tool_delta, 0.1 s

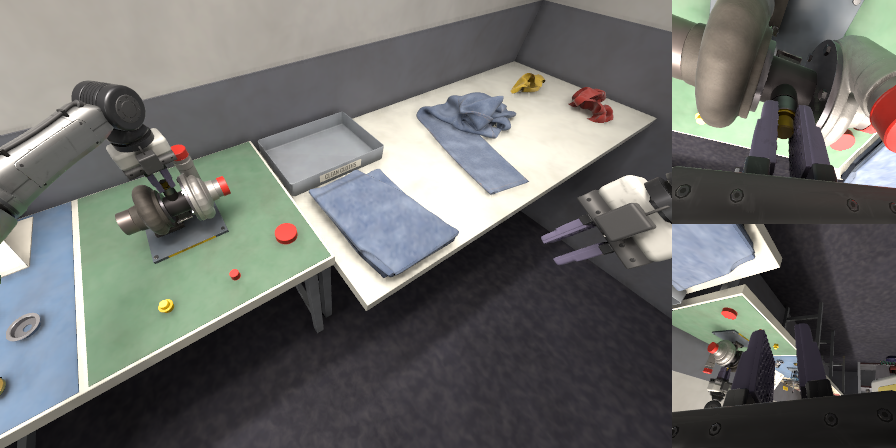R 316 314 206, -45 89 11, 26 25 -93, 21. L -383 411 440, 0 100 0, 74 0 68, 14. Base. Head 0 52. Camera 595, 0 79 62, 100 0 0

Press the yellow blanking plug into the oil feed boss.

R500500500 L499500498500500500487 B500500500
